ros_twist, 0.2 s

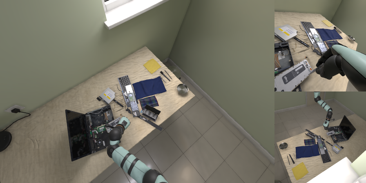R 397 9 875, 9 20 -98, 35 -92 -16, 0, tips 15 38 123, 21 54 125, 5 51 124, -12 43 55, -28 40 51. Base. Camera 246 -34 1777, 30 -22 -93, -59 -81 0

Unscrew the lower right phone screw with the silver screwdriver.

twist: {linear: {x: -0.001, y: 0.000, z: -0.010}, angular: {x: 0.00, y: 0.00, z: 0.00}}
gripper: {position: 0.000}
thumb: {thumb_x: 0.000, thumb_y: 0.000, thumb_z: 0.000}
index: {index_x: 0.000, index_y: 0.000, index_z: 0.000}
middle: {middle_x: 0.000, middle_y: 0.000, middle_z: 0.000}
ring: {ring_x: 0.000, ring_y: 0.000, ring_z: 0.000}
little: {little_x: 0.000, little_y: 0.000, little_z: 0.000}
cmd_vel: {linear: {x: 0.000, y: 0.000}, angular: {z: 0.00}}
